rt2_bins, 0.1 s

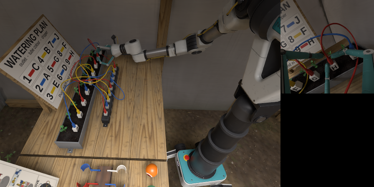R 678 -613 121, 93 -20 -29, -35 -44 -83, 29, tips 0 -20 168, 18 10 168, -19 11 168. Base. Camera 473 331 786, -8 -65 -76, -99 11 1

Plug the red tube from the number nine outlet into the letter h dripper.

0 124 129 131 128 128 128 213 128 128 128 128 128 128 128 128 128 128 128 128
